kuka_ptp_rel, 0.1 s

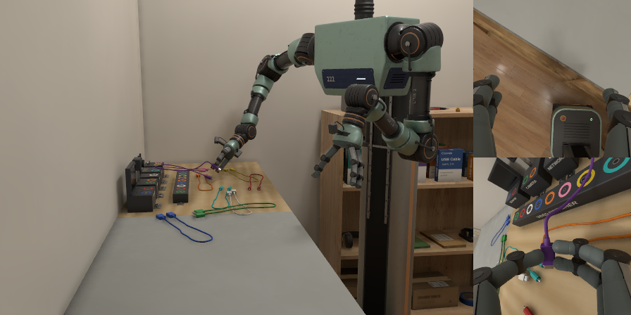R joints -59 75 103 66 24 136, 378 -447 870, 82 26 -51, -19 -71 -68, 10, tips 0 -18 131, 12 9 132, -12 8 133. L joints -9 -1 136 -1 -102 89, 415 234 950, 41 0 -91, 0 -100 0, 126, tips 0 75 145, 12 -74 147, -12 -74 147. Torso joints 772. Base. Camera 1347 1128 1228, -55 -81 -17, -83 56 -1

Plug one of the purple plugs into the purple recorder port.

R: PTP_REL {A1 2.19, A2 0.97, A3 1.20, A4 4.29, A5 -7.38, A6 -2.86}
R: GRIP(0.0)
L: PTP_REL {A1 0.02, A2 0.03, A3 -0.05, A4 0.03, A5 0.02, A6 0.02}
